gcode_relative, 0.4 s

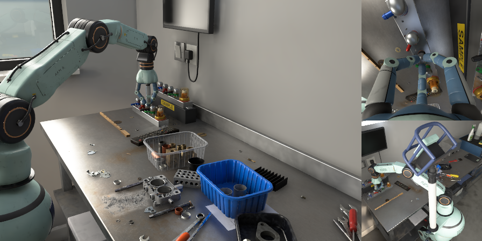R 549 338 67, 1 1 -100, 63 -78 -1, 12, tips 0 -13 144, 14 4 145, -12 8 145. Base. Camera -73 -946 488, 50 80 -34, 85 -52 1

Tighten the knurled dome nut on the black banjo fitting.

G91 G1 X-0.3 Y0.5 Z-0.5 A0.0 B0.0 C-6.0 S0.0
M100 (index) 1.3 0.9 0.7
